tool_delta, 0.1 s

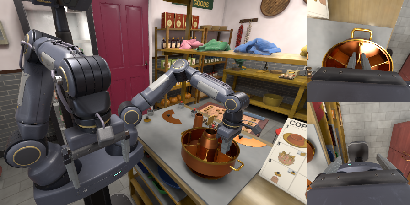R -123 286 269, 0 100 0, -79 0 -61, 110. L 308 448 518, 0 100 0, -80 0 -59, 16. Base. Camera 1458, 0 40 92, 100 1 0

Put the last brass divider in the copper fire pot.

R500500500500500500500 L483475467500500486500 B500500500
